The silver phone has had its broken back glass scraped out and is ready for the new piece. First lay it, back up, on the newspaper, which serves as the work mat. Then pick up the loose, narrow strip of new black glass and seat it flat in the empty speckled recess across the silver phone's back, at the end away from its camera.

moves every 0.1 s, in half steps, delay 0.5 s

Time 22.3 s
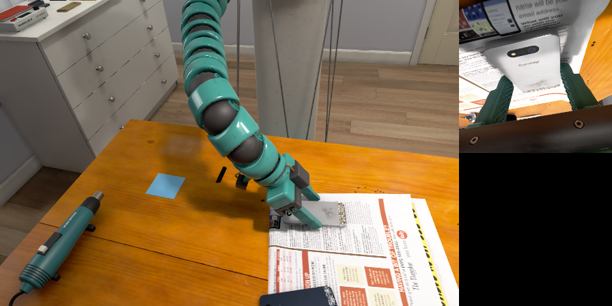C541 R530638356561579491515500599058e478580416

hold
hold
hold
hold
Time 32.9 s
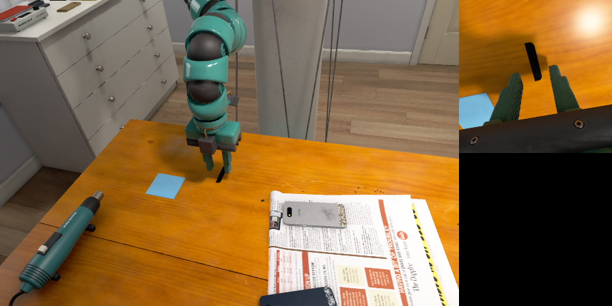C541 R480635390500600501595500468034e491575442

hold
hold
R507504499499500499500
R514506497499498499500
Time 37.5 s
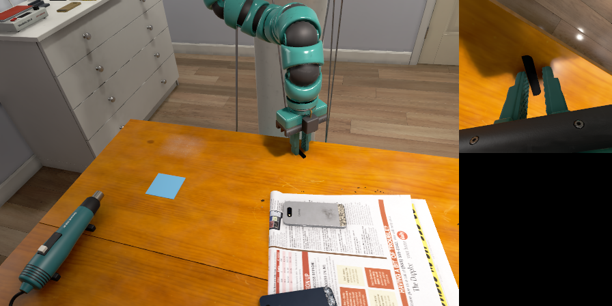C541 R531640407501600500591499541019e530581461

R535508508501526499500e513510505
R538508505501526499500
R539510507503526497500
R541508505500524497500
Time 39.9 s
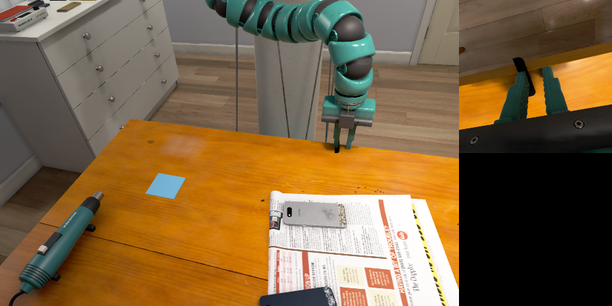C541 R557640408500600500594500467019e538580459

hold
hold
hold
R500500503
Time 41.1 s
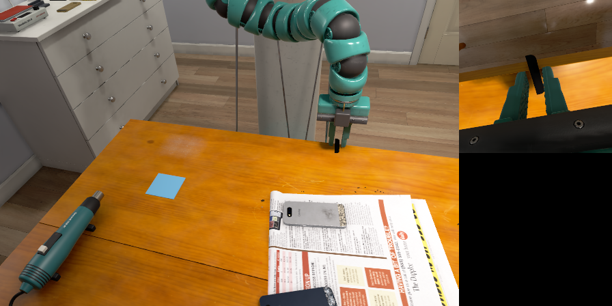C541 R554639410500600501596500473019e538580461

R498498507459500512500e514552589
R501498504470500509500
R500502500483500505500
R501508501494500503497
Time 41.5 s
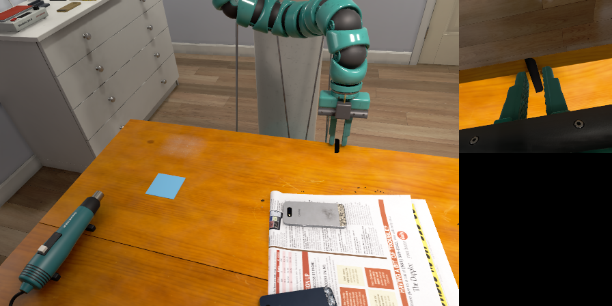C541 R554639410494597478596500473019e547584478

R500504500499500501496
hold
hold
R501500501499500499497
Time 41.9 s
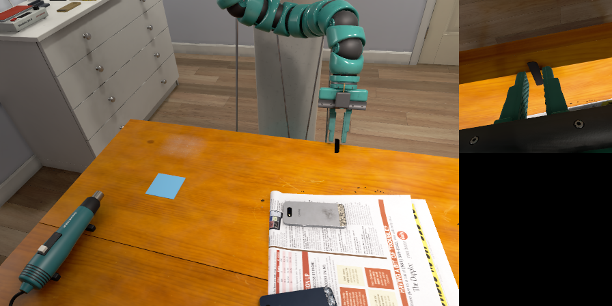C541 R554638411487586451596500474019e551593496

hold
R499500501500500500497
hold
hold
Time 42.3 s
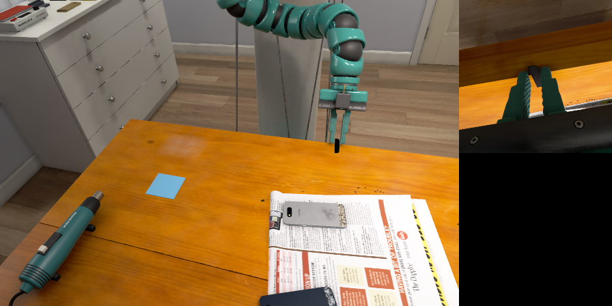C541 R554640411486585449596501474015e551595497

hold
R499484493
R493468481500498500500
R484458460503496500500
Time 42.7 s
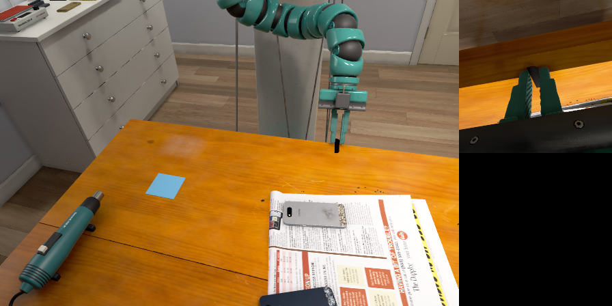C541 R554640411486585449596500474011e551595497

R473456440507496499500
R466460424509496497500
R462468417507494499500
R458478413507494499500
R460484411506494497500
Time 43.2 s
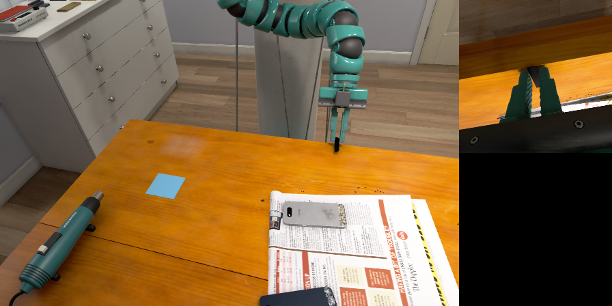C541 R554637410486585449597500474011e551593495

R458496413507494496500
R462502414507494496500
R468510426506494497500
R477516439504494499500
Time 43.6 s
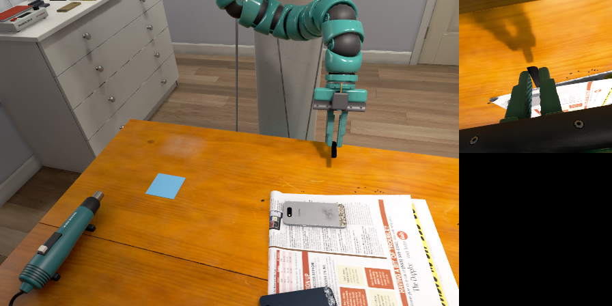C541 R547629394489588453597501477011e546587477

R488526459504496499500
R498522474
R504514490
hold
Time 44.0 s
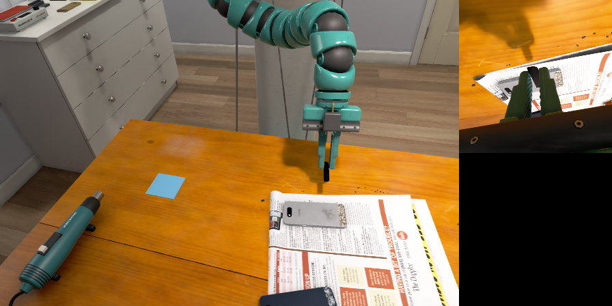C541 R539627377491590457598500481011e533582455

hold
hold
R516502490
R530504479500502500500
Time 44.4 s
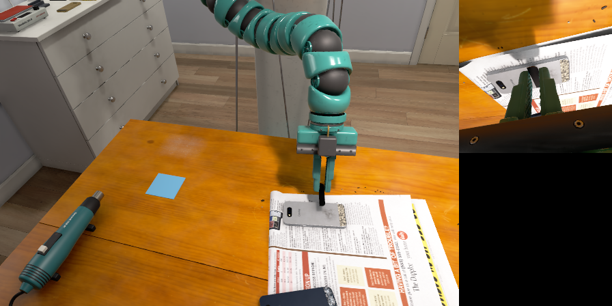C541 R534631365492591460599501484011e524579443

R536504471
R535510472
R526510478
R516510485500502497500
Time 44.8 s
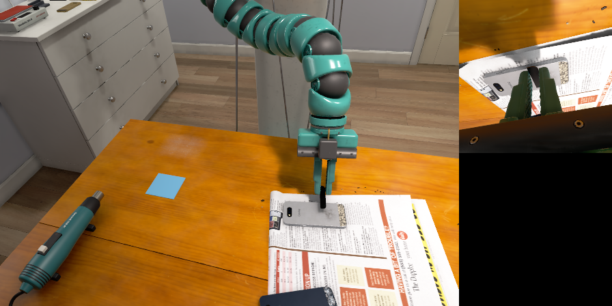C541 R535633365493591460599500484011e523580443

R507506490
R502506496
R501502499
R501500499
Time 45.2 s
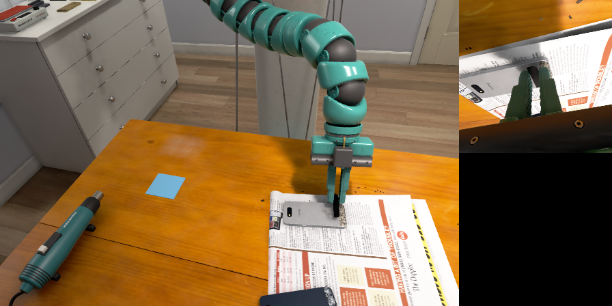C541 R541634359492591460599501483011e523574435

hold
R500498497
hold
R501498499500500500507
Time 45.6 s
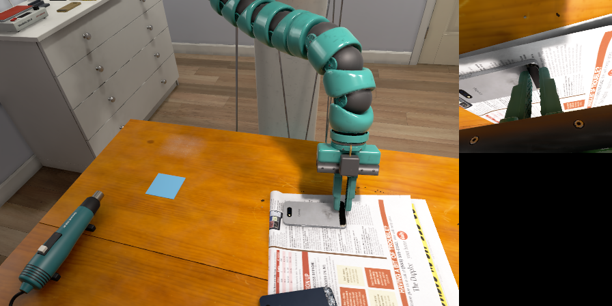C541 R543637357493592461598500482011e523571431

hold
hold
hold
hold
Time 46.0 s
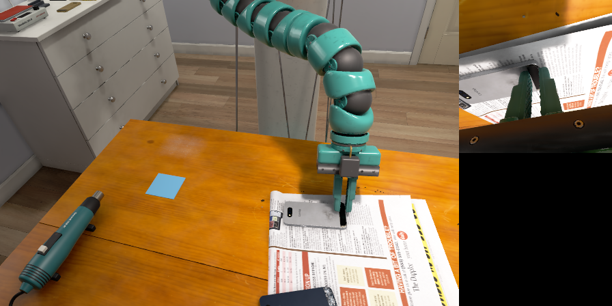C541 R543637356493592460598500482011e523570431

hold
hold
hold
R500494500500480500500
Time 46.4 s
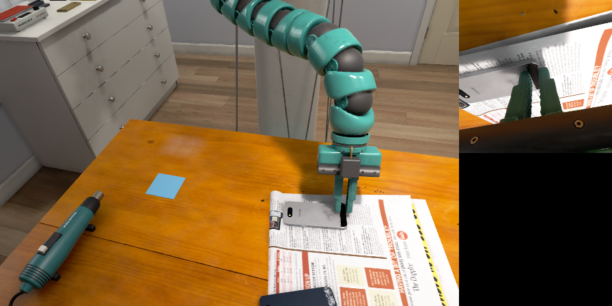C541 R543637356493592461598500482012e523570430

R501488501500460500521e458484499
R500488503500446500500
R500492503500438500500
R500496500500434497500
R500500503501434499500
R499500501500434497500
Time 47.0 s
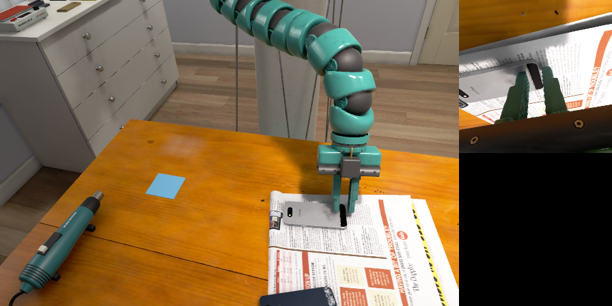C541 R544637356494592460599500484018e522570431

R500504503500438497500
R501504501499450499500
R503506503499464499500
R504508504500480500500
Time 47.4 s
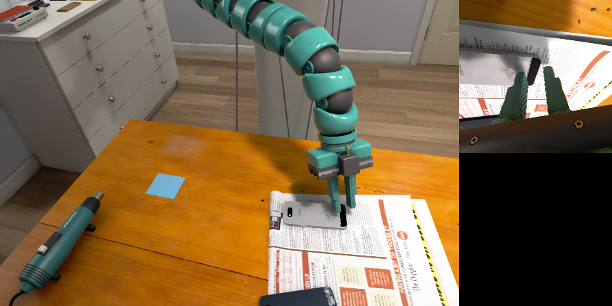C541 R544635356512592462595500530032e510563428

R501508504501494501495
hold
R500502503500500500500
R500502503
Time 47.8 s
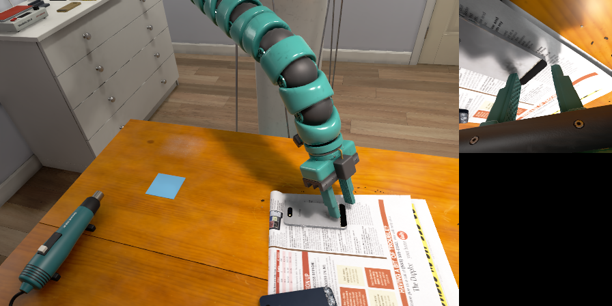C541 R543636355528591470574499567039e502562423

hold
hold
R500498503
R503496503
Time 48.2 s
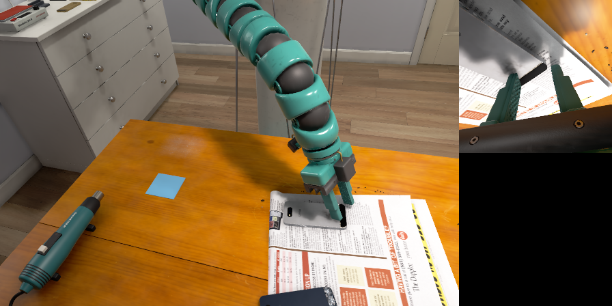C541 R544637356530591473568499573039e502563422

R513494505
R522492506499500501500
R522498506
R517504506
R510508504
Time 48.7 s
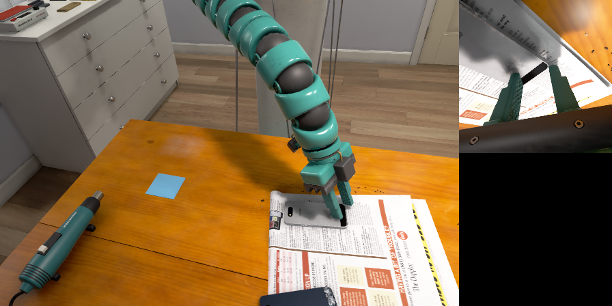C541 R544637356531591473568499574034e502564423

R504508502
R501508501
hold
R501508501
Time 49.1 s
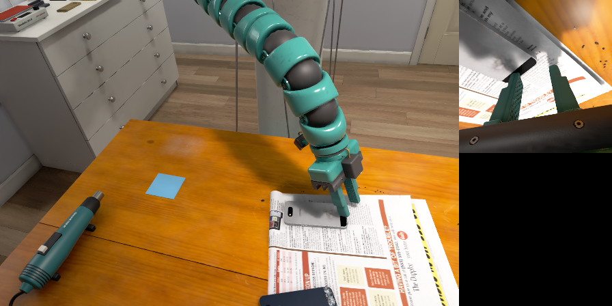C541 R547636357530591472568500574034e504563423

hold
hold
R498486504
R494462506503500500540
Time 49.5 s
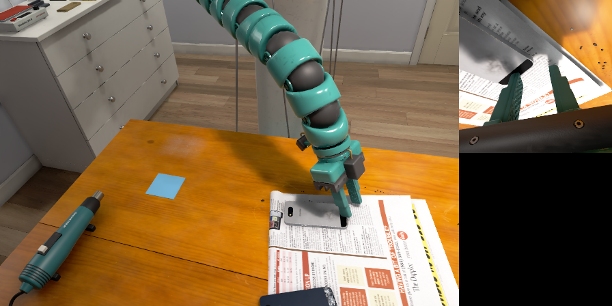C541 R548637357530591472568500574034e506563423

R487436504501500499540
R481426507500500500540
R479432504500500500540
R483450502500500500528
R492472500
R500490503
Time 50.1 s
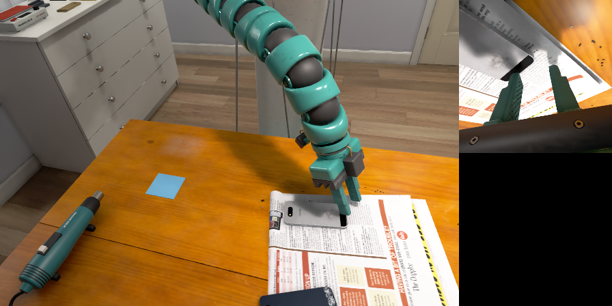C541 R547634357530591473568500573034e504561423

hold
hold
hold
hold
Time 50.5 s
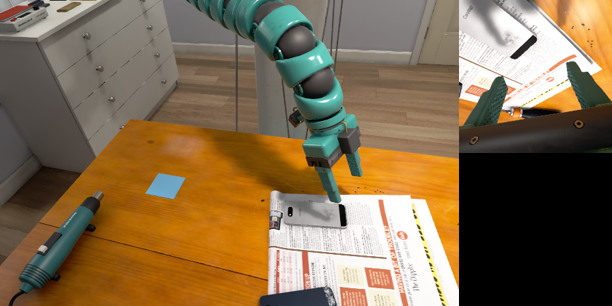C541 R543621358530591473568500573074e500555425

hold
hold
hold
hold
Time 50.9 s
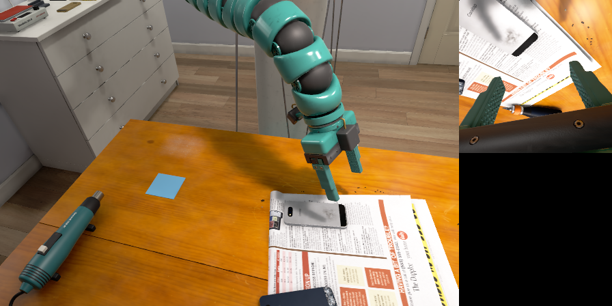C541 R543620358530591473568500573080e499555425

hold
hold
hold
hold
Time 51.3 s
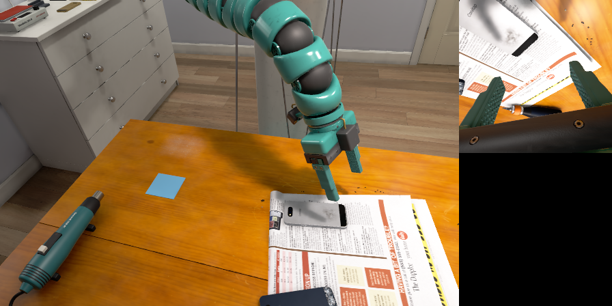C541 R543620358530591473568500573080e499555425

hold
hold
hold
hold
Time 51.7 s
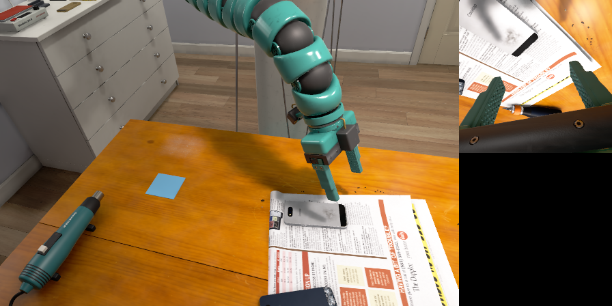C541 R543620358530591473568500573080e499555425

done
